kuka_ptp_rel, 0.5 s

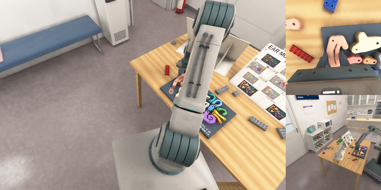R joints 34 51 1 99 -2 30 37, 501 -292 45, 0 0 -100, -93 -36 0, 39. Torso joints 521. Base. Head -16 58. Camera -10 131 788, 51 -15 -85, -28 -96 0

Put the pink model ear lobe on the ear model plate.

PTP_REL {A1 0.01, A2 -0.25, A3 0.01, A4 0.04, A5 0.03, A6 0.15, A7 -0.03}
GRIP(54.1)
